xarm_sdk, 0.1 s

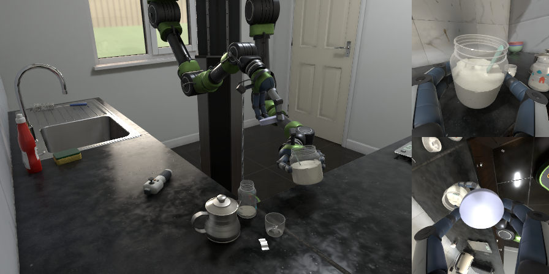R 577 285 218, 18 29 -94, -78 -53 -32, 68, tips 0 -41 145, 12 44 147, -12 43 146. L 662 386 97, 97 24 7, 25 -96 -16, 76, tips 0 44 145, 12 -50 147, -12 -49 147. Camera 1502 292 516, -91 -22 -36, -22 98 -4
right.set_servo_cartesian([577.2, 285.5, 218.1, -161.1, 7.7, -53.2])
right.set_gripper_position(456)
right.move_thumb(0.0, -41.1, 144.9)
right.move_index(11.5, 43.9, 146.7)
right.move_middle(-11.5, 43.3, 146.4)
left.set_servo_cartesian([661.9, 386.1, 97.0, -66.8, -80.3, -99.1])
left.set_gripper_position(512)
left.move_thumb(0.0, 43.6, 144.9)
left.move_index(11.5, -49.7, 146.9)
left.move_middle(-11.5, -49.3, 147.0)

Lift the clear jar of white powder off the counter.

right.set_servo_cartesian([582.3, 292.1, 200.1, -161.5, 7.9, -53.3])
right.set_gripper_position(355)
right.move_thumb(0.0, -6.5, 135.1)
right.move_index(11.5, 14.2, 140.9)
right.move_middle(-11.5, 13.4, 140.5)
left.set_servo_cartesian([625.3, 345.8, 101.7, -56.8, -74.7, -110.9])
left.set_gripper_position(412)
left.move_thumb(0.0, 9.2, 137.0)
left.move_index(11.5, -19.0, 143.0)
left.move_middle(-11.5, -18.6, 143.1)
